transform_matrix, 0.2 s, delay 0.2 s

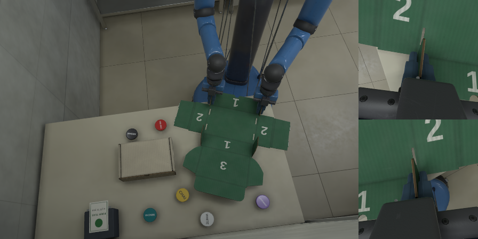R 402 -116 44, 29 0 -96, -1 -100 0, 6. L 404 114 43, 29 0 -96, -1 -100 0, 6. Base. Camera 975 -57 1159, -37 -15 -92, -24 97 -7
right matrix: 0.956 -0.014 0.293 0.402 -0.015 -1.000 -0.001 -0.116 0.293 -0.004 -0.956 0.044; gripper: 0.006
left matrix: 0.957 -0.011 0.291 0.404 -0.010 -1.000 -0.005 0.114 0.291 0.002 -0.957 0.043; gripper: 0.006
base: 0.000 0.000 0.000

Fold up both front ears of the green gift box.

right matrix: 0.994 -0.013 -0.108 0.418 -0.013 -1.000 -0.001 -0.116 -0.108 0.002 -0.994 0.038; gripper: 0.000
left matrix: 0.994 -0.010 -0.108 0.420 -0.010 -1.000 0.006 0.114 -0.108 -0.005 -0.994 0.038; gripper: 0.000
